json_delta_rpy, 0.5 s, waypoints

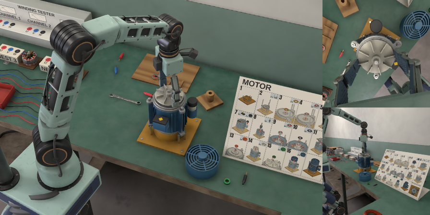R 444 -167 208, 0 0 -100, -60 -80 0, 98. Camera -557 -752 1358, 58 36 -73, 51 -86 -2

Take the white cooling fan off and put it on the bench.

{"arm": {"position": {"x": 0.0, "y": 0.0, "z": 16.0}, "rotation": {"roll": -0.2, "pitch": 0.0, "yaw": -0.3}, "grip": 0.64}}
